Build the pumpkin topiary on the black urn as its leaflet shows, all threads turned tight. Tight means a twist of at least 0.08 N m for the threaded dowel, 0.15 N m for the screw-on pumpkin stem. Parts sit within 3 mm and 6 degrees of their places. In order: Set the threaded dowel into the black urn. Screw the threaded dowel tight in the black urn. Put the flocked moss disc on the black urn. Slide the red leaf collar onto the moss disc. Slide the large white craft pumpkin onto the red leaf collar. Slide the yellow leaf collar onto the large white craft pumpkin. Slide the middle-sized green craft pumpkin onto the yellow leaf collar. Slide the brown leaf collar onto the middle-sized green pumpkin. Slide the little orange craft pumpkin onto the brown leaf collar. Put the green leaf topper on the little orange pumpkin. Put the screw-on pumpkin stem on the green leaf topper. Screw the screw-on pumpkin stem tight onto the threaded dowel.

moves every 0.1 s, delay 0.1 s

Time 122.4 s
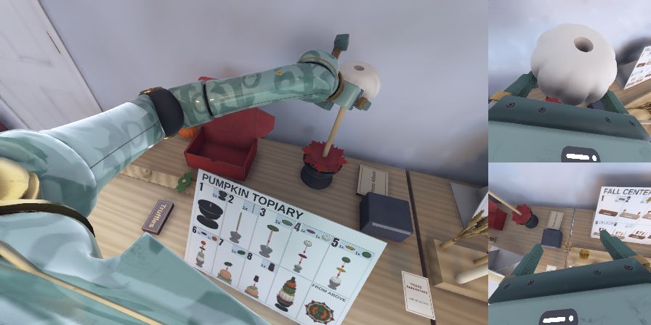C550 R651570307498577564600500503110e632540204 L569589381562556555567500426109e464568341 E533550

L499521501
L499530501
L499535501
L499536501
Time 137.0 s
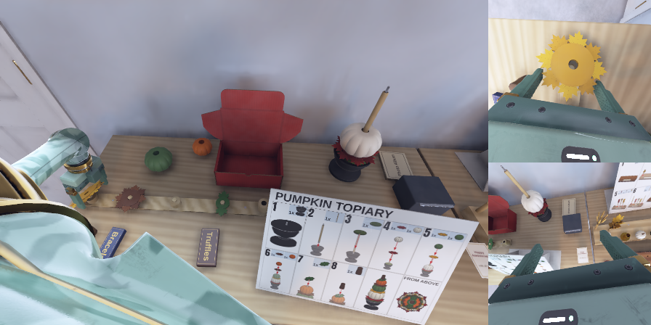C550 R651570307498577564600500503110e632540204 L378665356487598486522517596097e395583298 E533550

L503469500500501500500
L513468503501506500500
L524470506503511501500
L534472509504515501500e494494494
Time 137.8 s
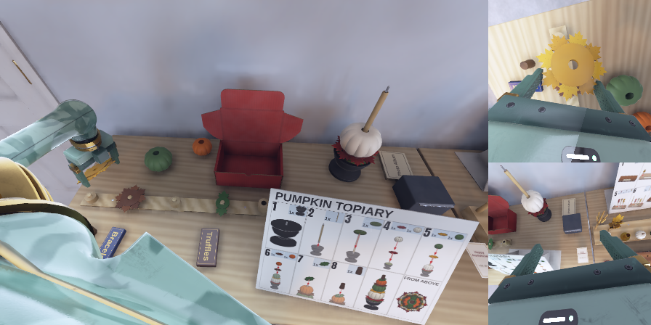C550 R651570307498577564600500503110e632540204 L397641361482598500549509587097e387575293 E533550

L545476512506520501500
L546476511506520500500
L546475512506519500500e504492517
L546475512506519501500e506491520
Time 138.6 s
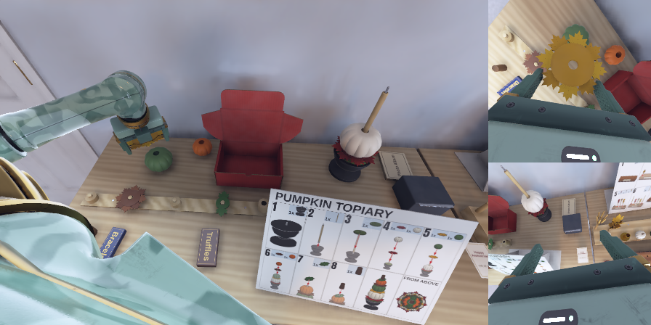C550 R651570307498577564600500503110e632540204 L436620371486596526589500546097e390565308 E533550

L546475512505519500500e520509522
L547475511505519500500e525517521
L546474511505519501500e529518521
L545474511505518501500e532517520
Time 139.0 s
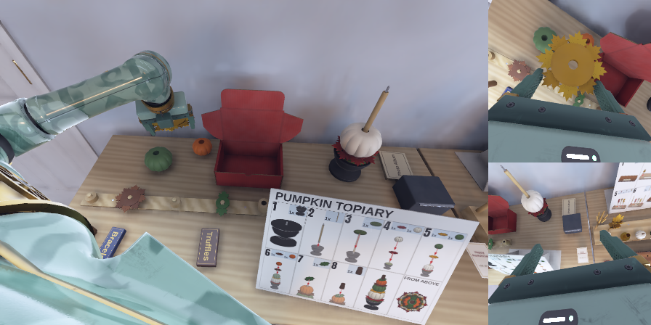C550 R651570307498577564600500503110e632540204 L459608377495593537599499516097e402569320 E533550

L546475511505518500500
L547475510505519499500
L546475510505519499500
L546475510504519499500
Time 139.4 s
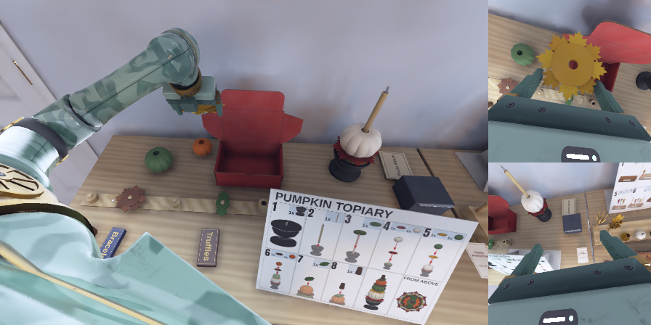C550 R651570307498577564600500503110e632540204 L479597382506590543599499487097e417574329 E533550

L547475510504519498500
L546475509505518497500e538505514
L546475509505518497500
L546475509505519497500
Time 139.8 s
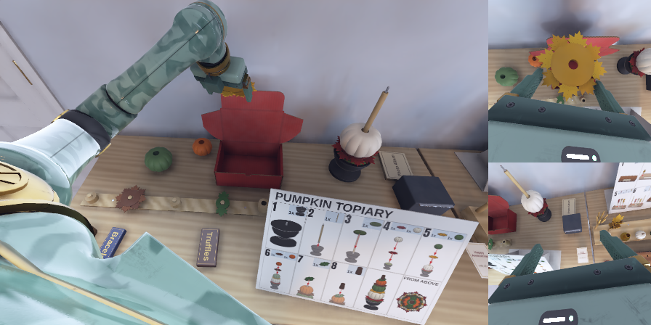C550 R651570307498577564600500503110e632540204 L497588385519588544593499463097e430575334 E533550

L546475509505519497500
L545475509504518497500
L543476508504517498500
L536480506504514498500
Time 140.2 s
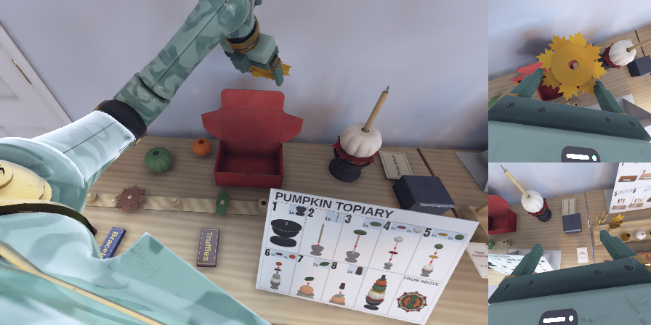C550 R651570307498577564600500503110e632540204 L517577389534584542578499438097e446572340 E533550

L526486504503510498500
L513493502501506498500
L503498501e505502498
hold
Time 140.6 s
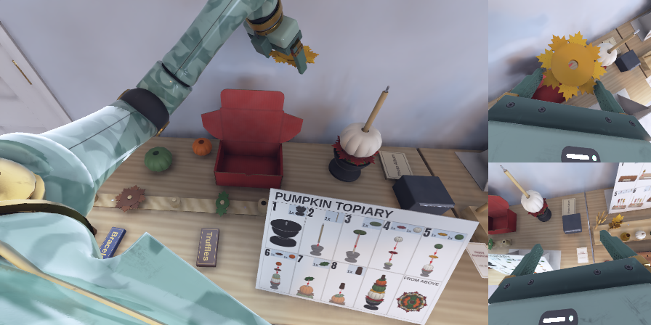C550 R651570307498577564600500503110e632540204 L529570391542582538567500426097e456568341 E533550

hold
hold
hold
L499500500
hold
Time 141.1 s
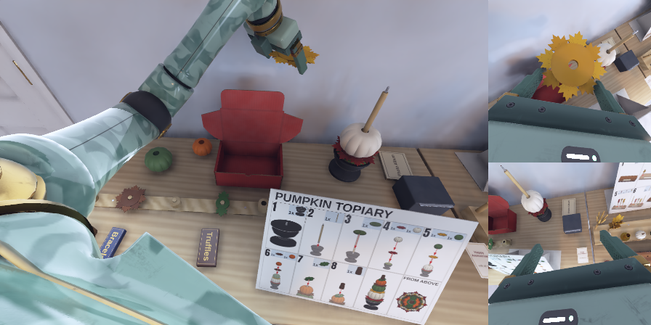C550 R651570307498577564600500503110e632540204 L529571392543582538567500426097e457570341 E533550

L499500500
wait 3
B503494500
B509485499
B514475499
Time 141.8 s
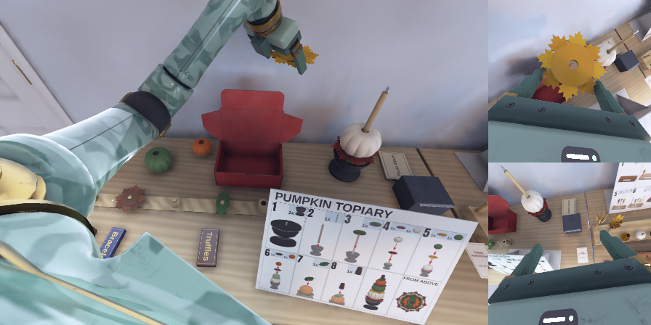C550 R651570307498577564600500503110e633540204 L530571392543582538567499426097e458570341 E533550

B518468498
B520464498
B520464498
B518468499
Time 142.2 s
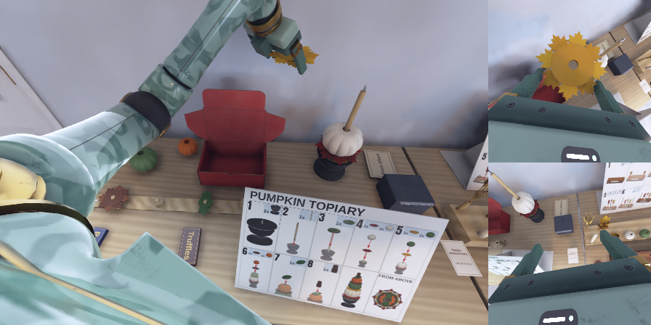C550 R651570307498577564600500503110e634540203 L529571392543582538567500426097e458570341 E533550

B514475499
B509484499
hold
hold
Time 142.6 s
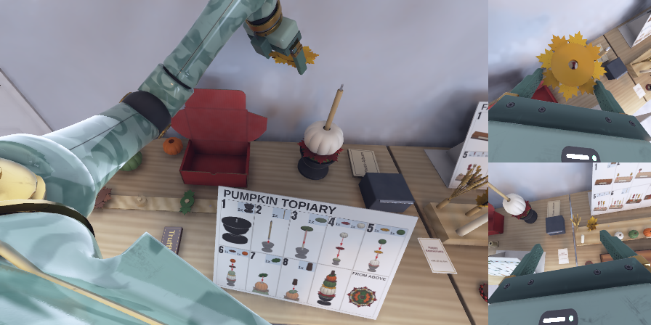C550 R651571307498577564600500503110e631540204 L529571392543582538567500426097e455570341 E533550

hold
hold
hold
L501508499
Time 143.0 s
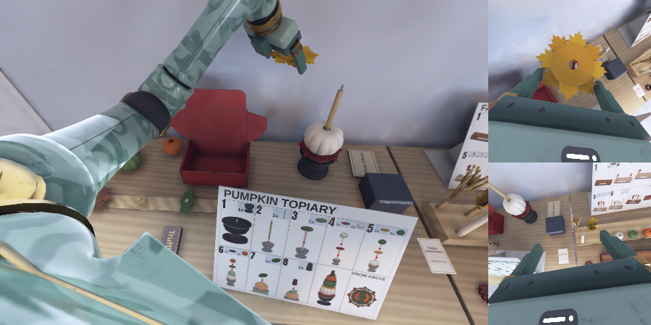C550 R651570307498577564600500503110e632540204 L529571392543582538567500426097e457570341 E533550

L500515499
L500517499
L501514499
L502508499
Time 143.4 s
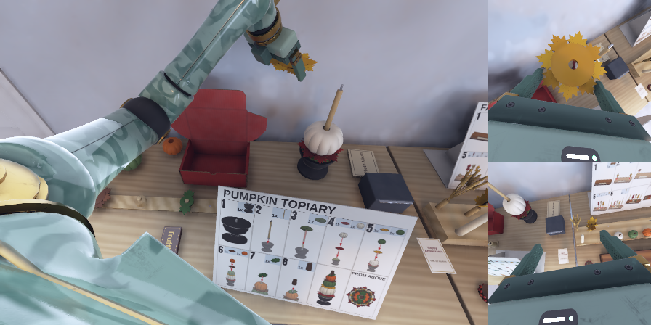C550 R651570307498577564600500503110e632540204 L530576391543582538567500426097e456573339 E533550

L501504499
hold
hold
hold
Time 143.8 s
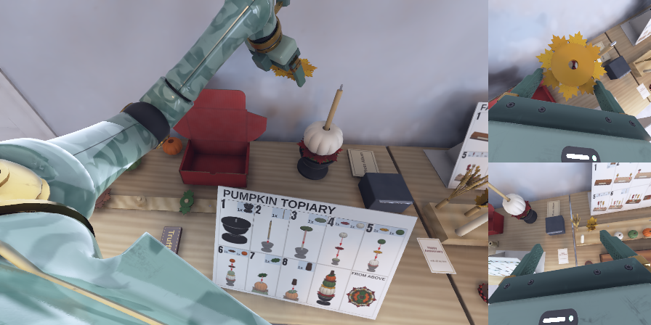C550 R651570307498577564600500503110e632540204 L530579391543582538567500426097e455574339 E533550

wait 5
L500499499
hold
hold
L512501499
L526503498
L538504497501501501500
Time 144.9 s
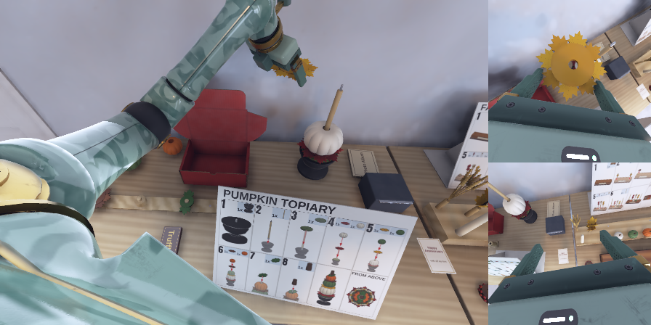C550 R651570307498577564600500503110e632540204 L532579391543582538567499426097e457574339 E533550

L545505496
L548506495
L547506495
L540505496
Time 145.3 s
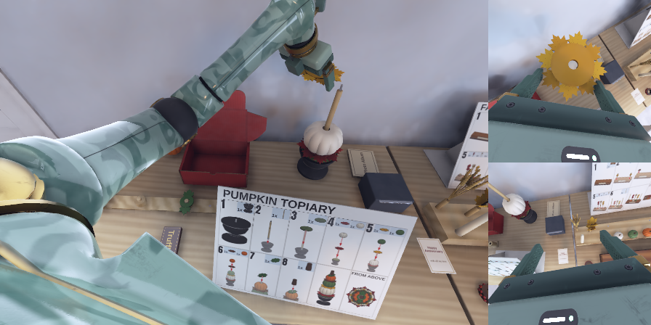C550 R651570307498577564600500503110e632540204 L550582390542582538566501425097e472571338 E533550

L530506497
L517509498
L506512499
L500514500
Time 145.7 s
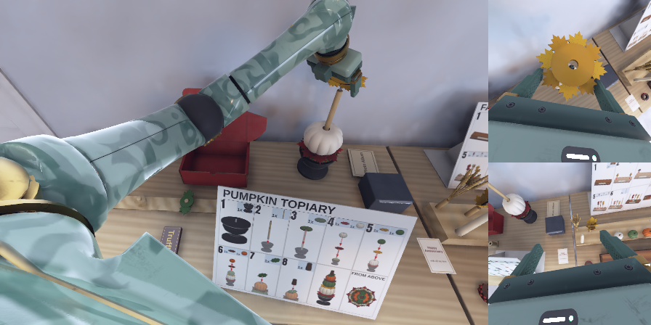C550 R651570307498577564600500503110e632540204 L564586388542582538566501425097e482569335 E533550

L499513500
L499509500
L499504500
hold
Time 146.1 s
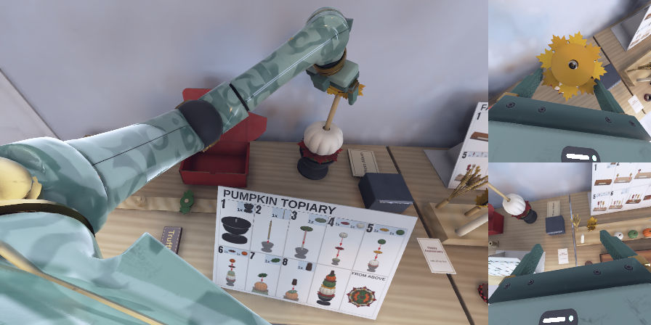C550 R651570307498577564600500503110e632540204 L564590388543582538566501425097e481570335 E533550

hold
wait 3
L501499500
L502499500
hold
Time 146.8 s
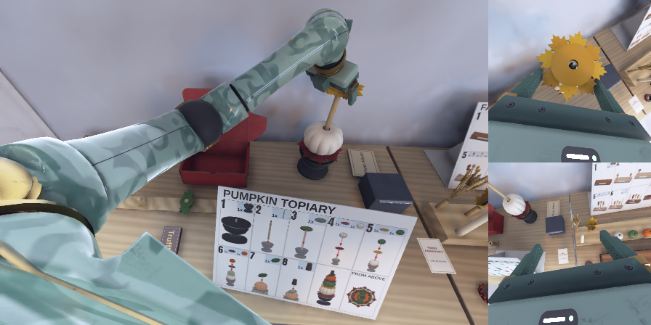C550 R651570307498577564600500503110e632540204 L565591389543582538566501425097e481570335 E533550

L500500499
hold
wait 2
L499502500
L499504500
